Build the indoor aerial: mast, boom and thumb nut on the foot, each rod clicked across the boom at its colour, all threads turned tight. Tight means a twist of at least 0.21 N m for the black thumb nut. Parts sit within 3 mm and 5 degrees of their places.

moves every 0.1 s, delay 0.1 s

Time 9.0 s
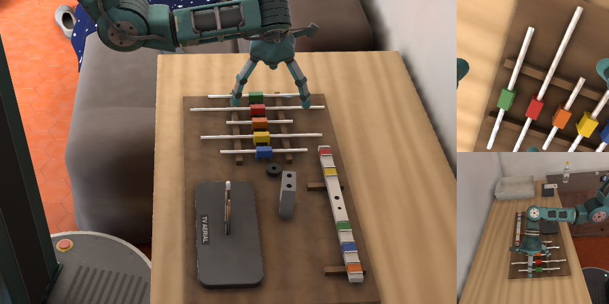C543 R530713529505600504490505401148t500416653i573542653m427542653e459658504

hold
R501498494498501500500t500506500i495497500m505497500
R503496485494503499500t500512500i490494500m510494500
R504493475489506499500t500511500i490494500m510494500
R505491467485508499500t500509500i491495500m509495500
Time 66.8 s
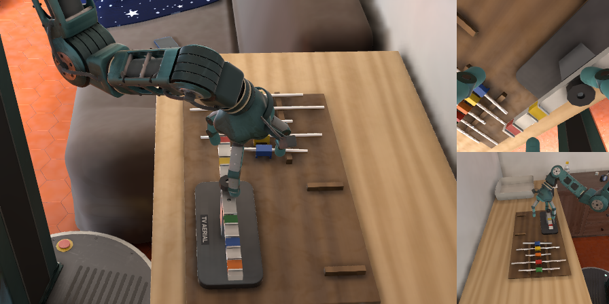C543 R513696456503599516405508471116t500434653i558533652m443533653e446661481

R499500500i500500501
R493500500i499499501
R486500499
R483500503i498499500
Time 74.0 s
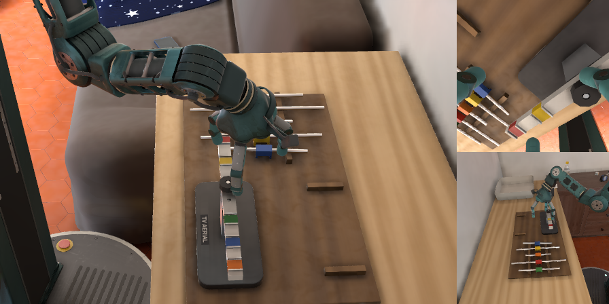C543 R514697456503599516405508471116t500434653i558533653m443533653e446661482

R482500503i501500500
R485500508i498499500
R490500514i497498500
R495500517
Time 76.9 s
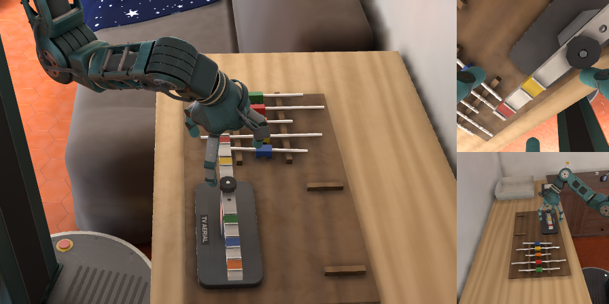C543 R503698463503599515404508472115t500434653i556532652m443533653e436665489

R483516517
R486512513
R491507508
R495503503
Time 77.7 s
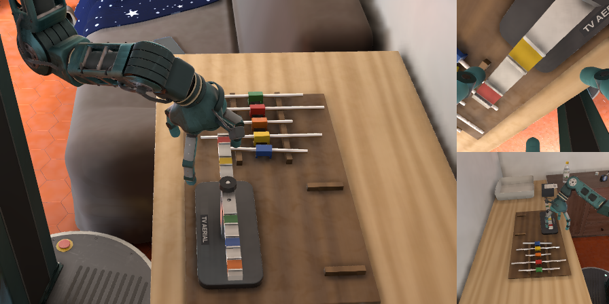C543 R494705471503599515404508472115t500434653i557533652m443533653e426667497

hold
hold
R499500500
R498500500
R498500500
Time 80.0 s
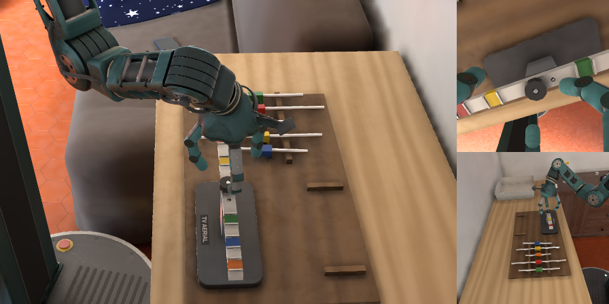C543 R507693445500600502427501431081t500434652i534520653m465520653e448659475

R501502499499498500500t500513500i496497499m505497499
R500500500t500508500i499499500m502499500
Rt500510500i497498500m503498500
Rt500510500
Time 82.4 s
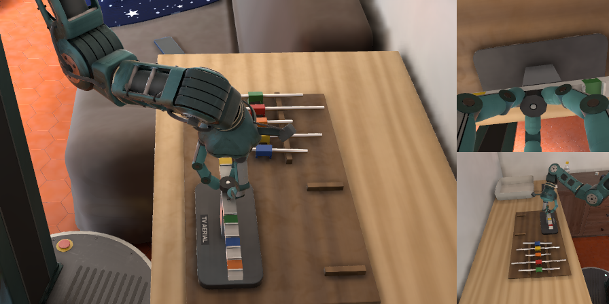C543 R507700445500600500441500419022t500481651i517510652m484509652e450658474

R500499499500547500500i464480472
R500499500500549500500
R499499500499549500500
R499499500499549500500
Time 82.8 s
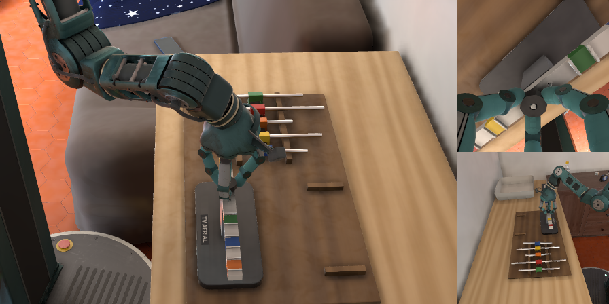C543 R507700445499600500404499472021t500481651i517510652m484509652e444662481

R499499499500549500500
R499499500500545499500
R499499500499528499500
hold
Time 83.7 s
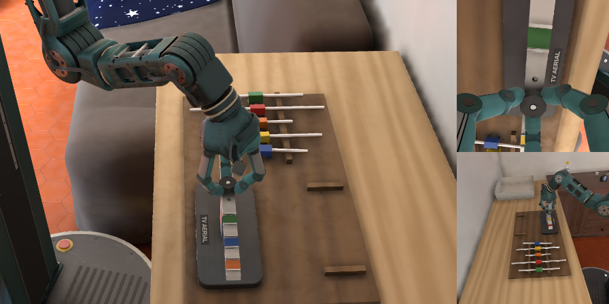C543 R507700445500600500407500538022t500481651i517510652m483510652e440664488

Rt500499500i501500500m500500501
Rt500499500m499500500
Rt500499500i502501500m499500500
Rt500499499m499501499
Rt500494500i506504500m494504500
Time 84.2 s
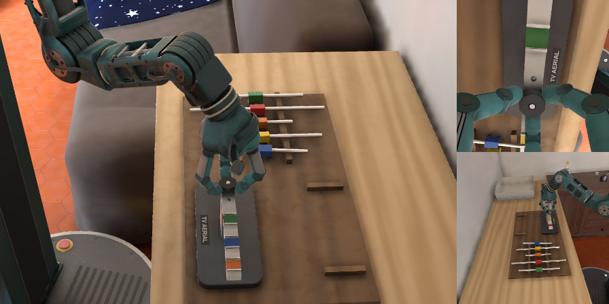C543 R507700445500600500408500539027t500478652i518511652m481511653e440664488

Rt500490500i508505500m491505499
Rt500492501i507504500m493504500
Rt500497500
hold
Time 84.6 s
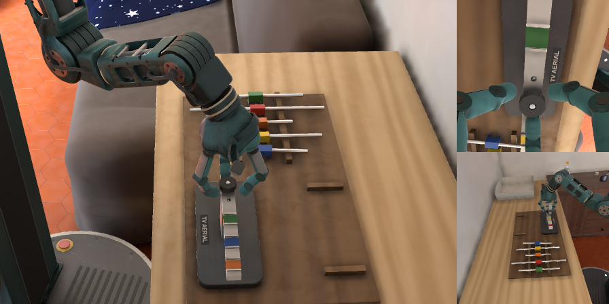C543 R507700445500600500408500539043t500469652i525515652m474515652e440664488

Rt500501500
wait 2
R500500500500484500500
R500500500500467501500
R500500500500459500500
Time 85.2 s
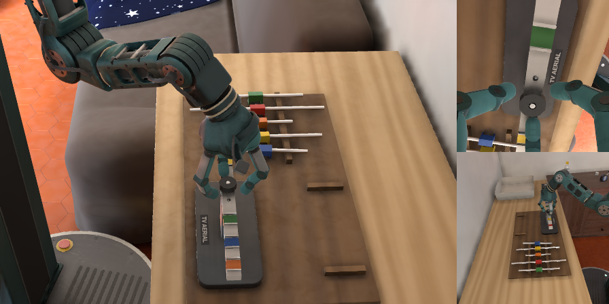C543 R507700445500600499403500525045t500469652i527515652m473515652e440664487

R500500500501461500500
R500500499501475500500
R501500499500490500500
R500500500
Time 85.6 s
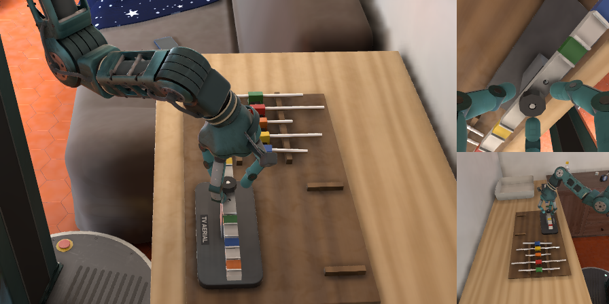C543 R507700445500600500402500481045t500469652i527515652m473515652e442663483

Rt500502500i498499500m502499500
Rt500507500i493496500m507496500
Rt500511500i490494500m510494500
Rt500511500i490494500m510494500
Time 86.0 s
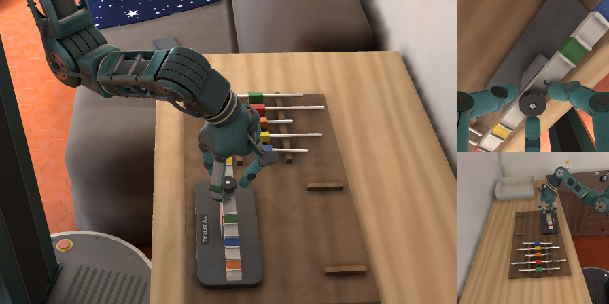C543 R507700445500600499402500481037t500474652i523513652m477513652e442663483

Rt500503499i495497498m505497498
Rt500512494i485491491m517490490
Rt500523487i472484480m530483479
Rt500529483i467481474m534480474
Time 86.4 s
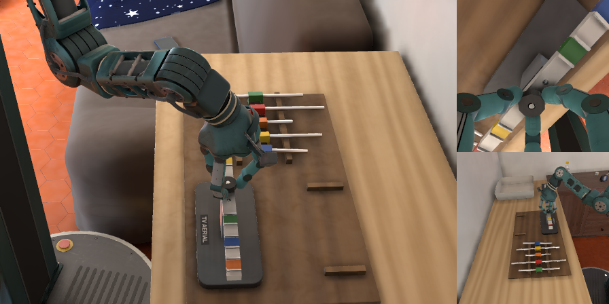C543 R507700445500600500402500481023t500479652i517510651m483510651e442663483

R501499500500503499500m531482477
R501499501500516500500m530482477
R501499501500531500500i469481476
R501499500500540500500
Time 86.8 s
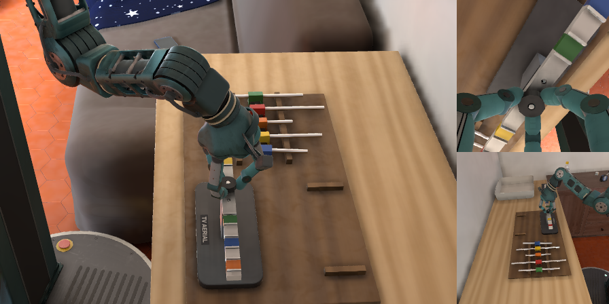C543 R506700445499600500400499496021t500480651i516509651m484509650e441663484

R501498500499539500500
R501498500499526500500
hold
Rt500528483i470481476m529482478
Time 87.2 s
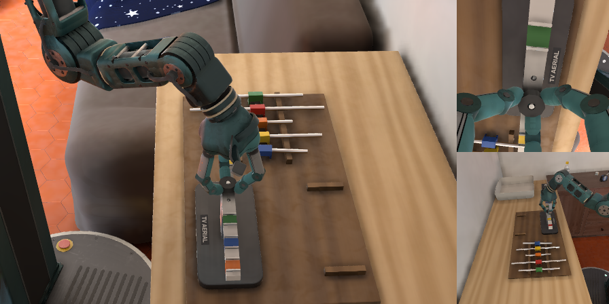C543 R506700445500600500407500538021t500480651i516509651m484509650e440664488

Ri470481476m529482478
Rt500522488i476485483m523486484
Rt500508497i491494496m508495496
Rt500499500i501500500m499500500
Rt500499500
R501499499500501500500t500498500i501501500m499501500
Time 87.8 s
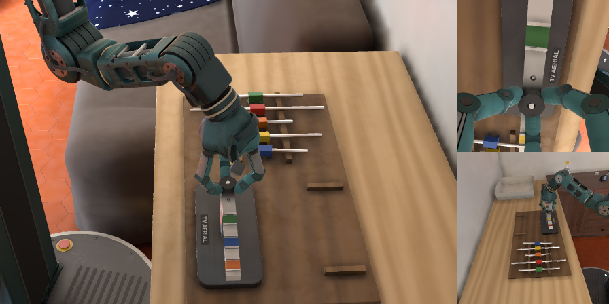C543 R507700445500600500408500538025t500478652i518510651m483510651e440664488

Ri501501499m499501499
Rt500494500i505503500m495503500
Rt500494500i508505500m492504500
Rt500494500i507504501m492505501
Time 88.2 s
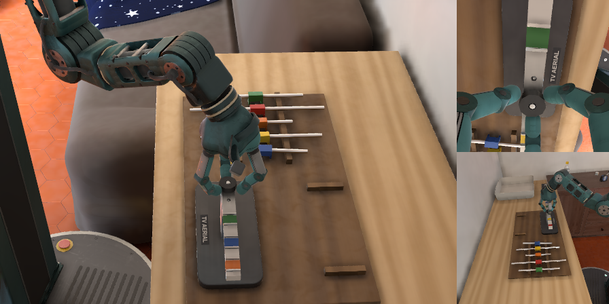C543 R507700445500600500408500539033t500474652i521512651m479512651e440664488

Rm495503501
Rt500498501m498501501
hold
hold
R500501501500484500500
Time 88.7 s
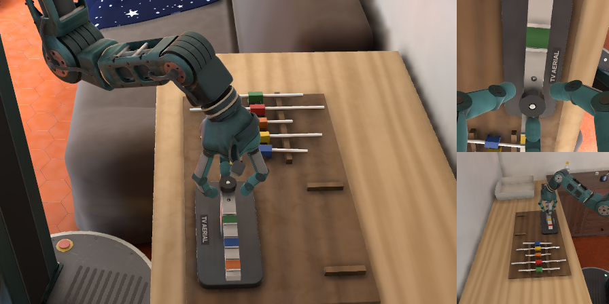C543 R507700445500600500408500539045t500469653i526515652m473516652e440664488

R500501501500467500500
R500500500500459500500
R500500499500461500500
R500500499500475500500
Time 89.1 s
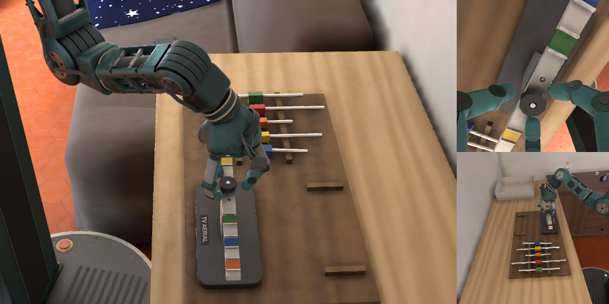C543 R507700445500600500400500496045t500469653i526515652m473515652e441663485

hold
hold
R500499500500500500500t500503500i499499501m502499500
Rt500509500i494497501m507496500
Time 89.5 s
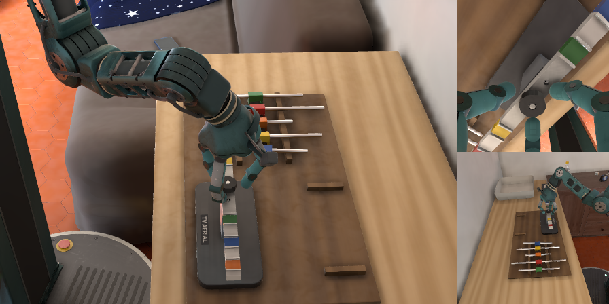C543 R507700445500600499402500481045t500469653i526515652m473515652e442663483

Rt500513500i490494500m510494500
Rt500511500i490494500m510494500
Ri495497500m504497500
Rt500503499i499499500
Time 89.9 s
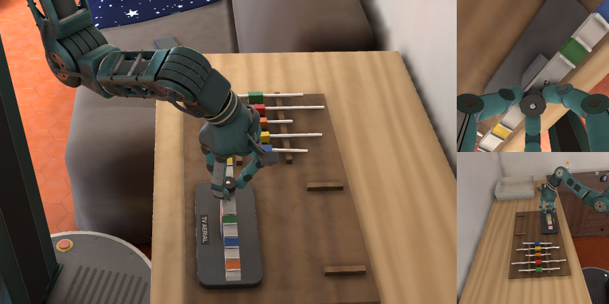C543 R507700445500600499402500481026t500479654i518510653m481511653e442663483

Rt500513493i486492492m514492492
Rt500522488i475486484m525485484
R499501500500503500500t500524487i473485482m527484482
R499500500500517500500t500524486i472484480m528484481
R499500500500532500500t500526485i470483478m529483479
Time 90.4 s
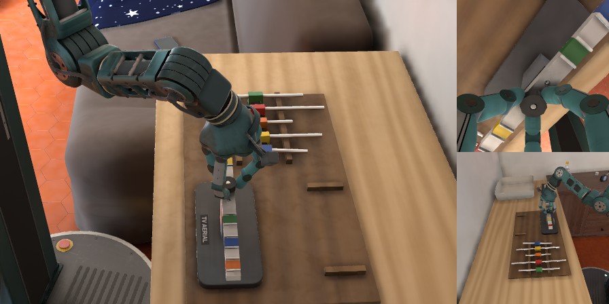C543 R507700445500600499402500482022t500481652i517510652m483510652e442663483

R499500500500540500500i469482478m529483479
R498499500500539500500t500526485i469482477m530483478
R498499501500527499500i468482476m531482477
Rt500526485i470483477m533481476
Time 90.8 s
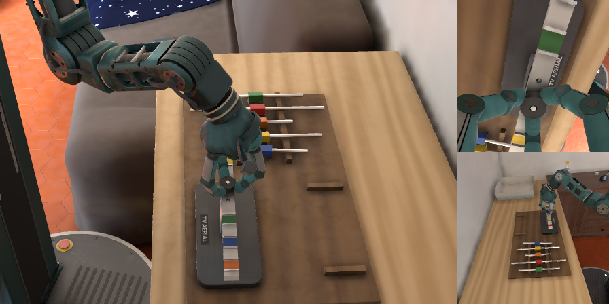C543 R507700444499600500404500529021t500482652i515509651m482511652e440664487

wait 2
Rt500514493i483491490m519489490
Rt500499500i499500500m501500500
Ri501500500m499500500
Rt500499500i501501500m499501500
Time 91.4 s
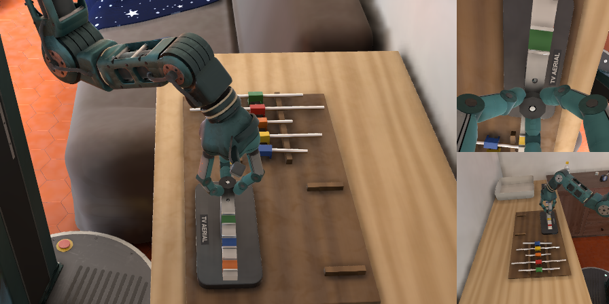C543 R507700444500600500407501538023t500481652i516509652m481511652e440664488

R500500502t500499499i501501499m499501499
Rt500498499i501501499m498501499
Rt500491500i507504500m493504500
Rt500489500i509505500
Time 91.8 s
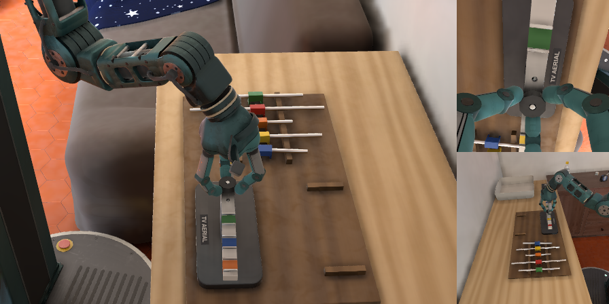C543 R507700445500600500408500539028t500478652i519511652m480512652e440664488

Rt500493501
Ri504502500
hold
Ri500500501
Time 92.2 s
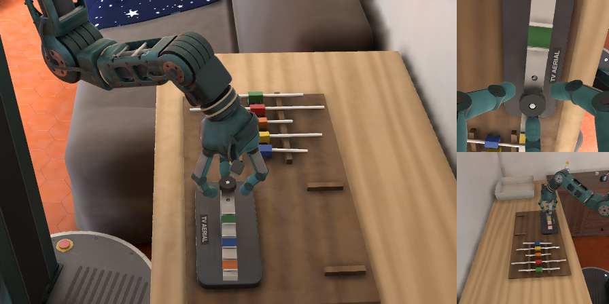C543 R507700445500600500408500539045t500469653i527516652m473516652e440664488

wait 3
Rt500504500i497498500m502499500
Rt500509500i492496500m507496500
Rt500513500i489494500m510494500
Rt500506500i490494500m510494500
Rt500506500i495497500m504498500
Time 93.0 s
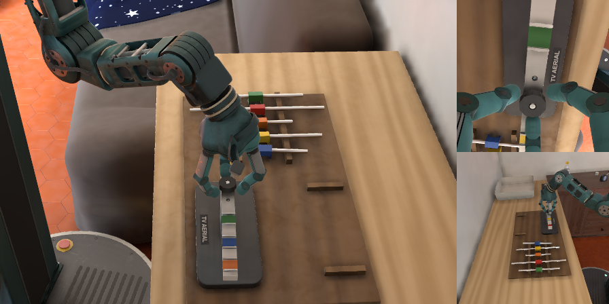C543 R507700445500600500408500539032t500477653i521512653m478513652e440664488

Rt500503499i498499499
Rt500513494i485491492m513493493
Rt500522488i474485483m525486484
R499500501500497501500t500524486i471483479m528484481
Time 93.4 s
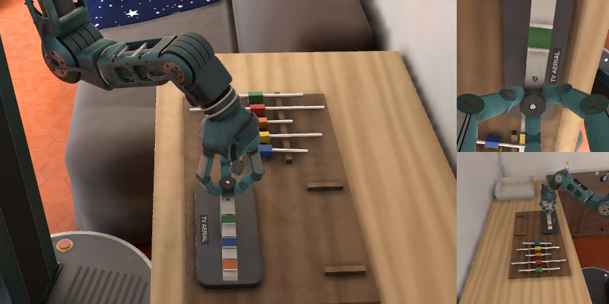C543 R507700445500600500408500539024t500481653i518510653m482510652e440664488

R499500501500481501500t500523487i472484480
R499500501500463500500t500524486i470483479m529483480
R499499501500453500500t500526485i469482478m531482478
R498499501501450500500t500527484i468482476m533481476
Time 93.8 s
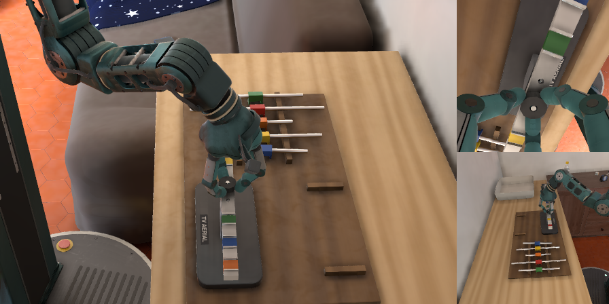C543 R507700445500600499400500507022t500482652i516509652m482510652e440664486

R498499500500449500500i466481475
R500500498500448500500m530483477
R501500499501448500500
R501500499501452500500
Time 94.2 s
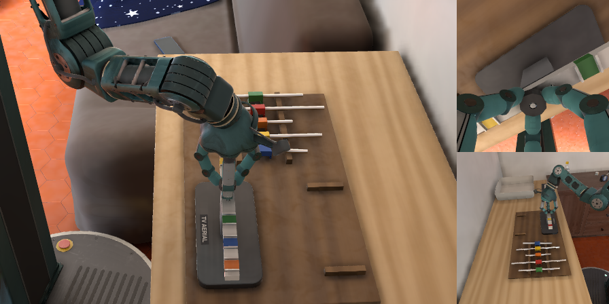C543 R506700445500600499419499441022t500481652i517510652m484509651e445661479

R501499500501469500500
hold
R501500500500497500500
hold
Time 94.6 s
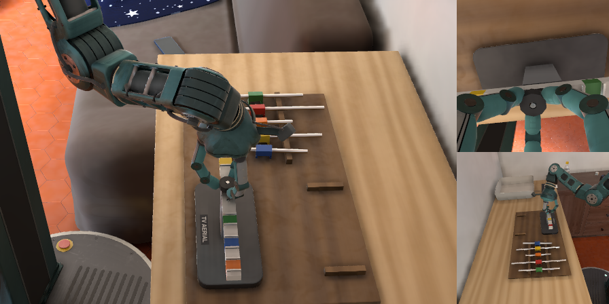C543 R506700445500600500445500417022t500481652i517510652m484509651e450658474

hold
Rt500521489i474484483m523486485
Rt500508497i490494496m509495496
Rt500499500i501500500m499500500
Rt500499500
R501500500t500498500i501501500m499501500
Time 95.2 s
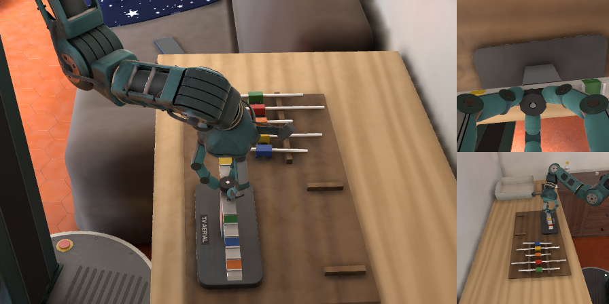C543 R506700445500600500445500416025t500479653i519511653m482510652e450658474

Rt500498499i501501499m499501499
Rt500495500i505503500m496502500
Rt500492500i508505500m491505500
Rt500493500i507504500
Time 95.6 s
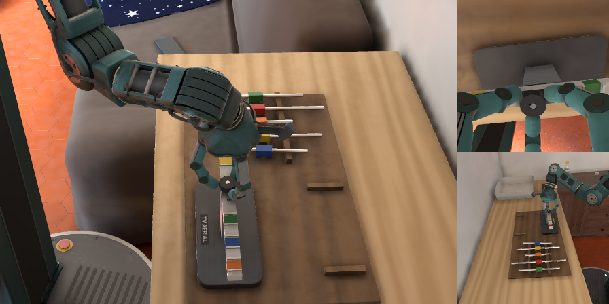C543 R507700445500600500445500416032t500475652i521512652m479512652e450658474

Ri504502500m495503501
hold
hold
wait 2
R500500500500514500500
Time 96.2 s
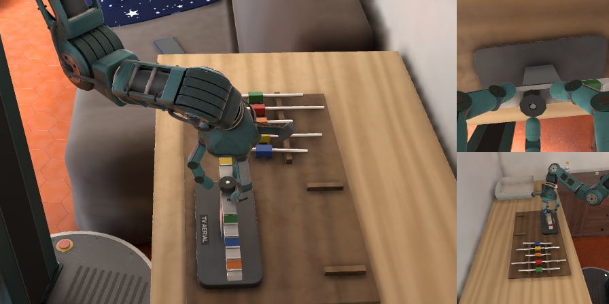C543 R507700445500600500445500416045t500470652i527515653m473516653e450657474

R499500500500529500500
R499500500500536500500
R499500500500534500500
R500500501500522500500
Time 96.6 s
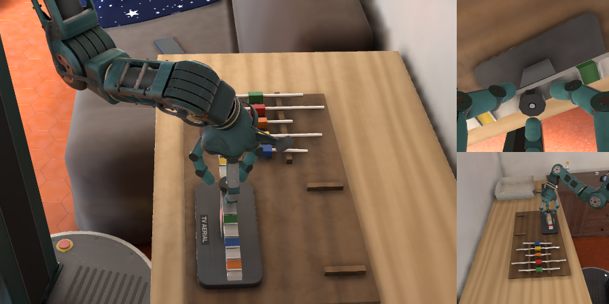C543 R507700445500600500418500443045t500470652i527515653m473516653e446660477

hold
hold
Rt500502500i497499500m503498500
Rt500508500i493496500m508495500
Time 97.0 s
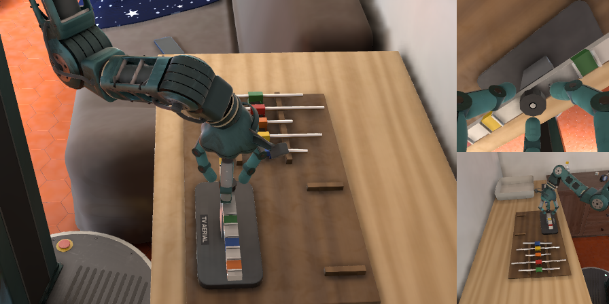C543 R507700445500600500411500455045t500470652i527515653m473516653e444661480

R500500500t500511500i489494500m511493500
Rt500511500i490494500m510494499
Rt500508497i488493495m512493494
Rt500519489i475485483m525486483
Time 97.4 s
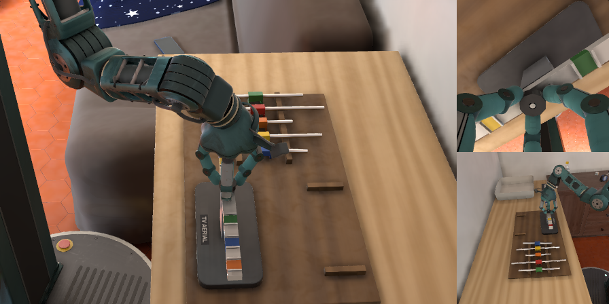C543 R507700445500600500411500454026t500479653i519511653m482510653e445661479

R500501500500498500500t500526484i467481474m532481475
R500500500500486500500t500521488i473484481m526485482
R500499501500472500500t500522488i472484480m528484480
R499499501500465500500t500526485i468481476m532481476
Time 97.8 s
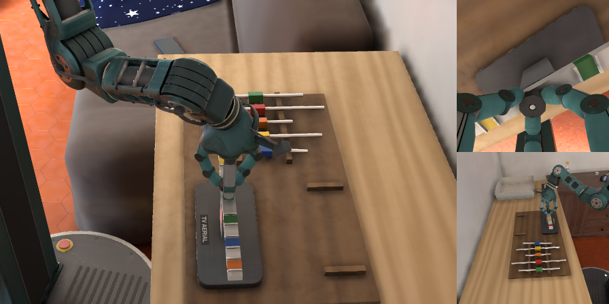C543 R507700445500600500418500443022t500481651i517510652m484510651e445661479

R499499500500466500500t500528483i465479471m535479471
R499499500501477500500t500531479i462478466m538478466
Rt500529481i464479469m536479469
Rt500524486i470482477m531482477
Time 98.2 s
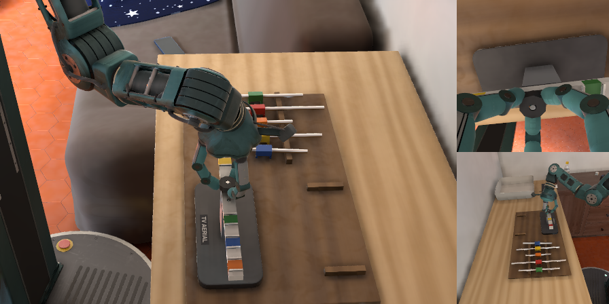C543 R507700445500600500446500416021t500481651i517510651m483510651e450658474

Rt500526485i467481474m534480473
Rt500521488i472484480m529483480
Rt500508497i489494495m511494495
Rt500499500i500500501m500500501
Rt500499500i501500500m499501500
Rt500499499i501501499m499501499
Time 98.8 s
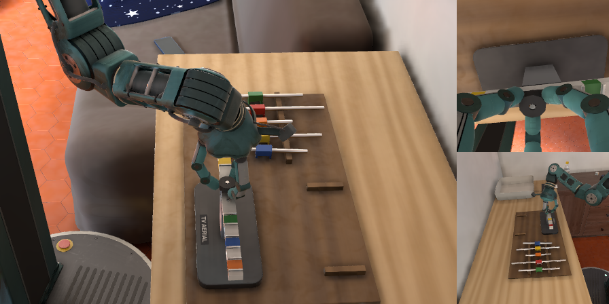C543 R507700445500600500446500416025t500479651i518510652m482510652e450657474

Rt500499499i501501499m498501499
Rt500495500i505503500m494504500
Rt500491500i508504500m492504500
Rt500492501
Rt500496501i504502500m496502500
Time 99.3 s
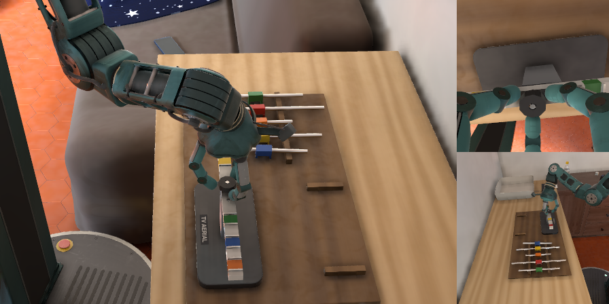C543 R506700445500600500446500416036t500473651i523513652m477513652e450657474

Ri501501501
Rm499500501
hold
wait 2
R502491507498502498500
